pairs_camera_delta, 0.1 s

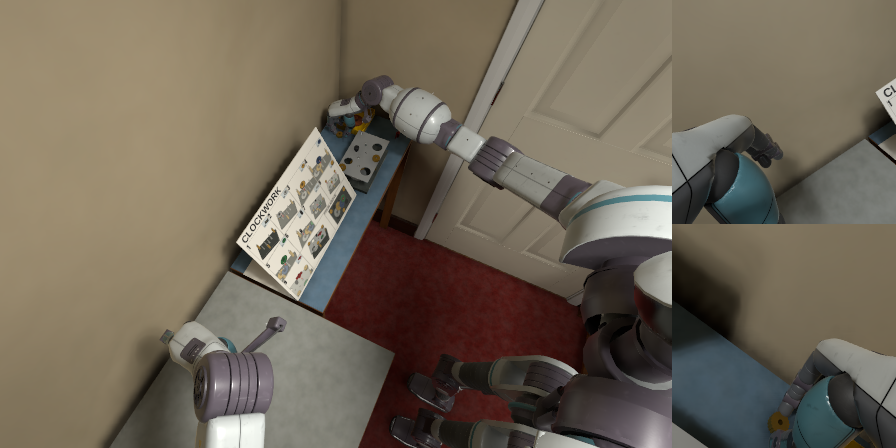R 14 -347 1416, -3 48 88, -93 -33 15, 8, tips 21 37 153, 24 75 155, 9 54 85. L -228 248 712, -2 48 88, 88 42 -21, 119, tips 21 14 152, 30 -130 154, 6 -130 154. Base. Camera 1897, 2 -48 -88

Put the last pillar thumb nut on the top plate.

R: position x=+0 y=+0 z=+1 rotation rx=+0.1 ry=-0.2 rz=+0.1 grip=-8 thumb thumb_x=+1 thumb_y=+13 thumb_z=-3 index index_x=+2 index_y=-10 index_z=-3 middle middle_x=+0 middle_y=+0 middle_z=-3 | L: position x=+0 y=+0 z=+0 thumb thumb_x=+0 thumb_y=+0 thumb_z=+0 index index_x=+0 index_y=+0 index_z=+0 middle middle_x=+0 middle_y=+0 middle_z=+0 | base forward=+0 left=+0 turn_left=+0.0
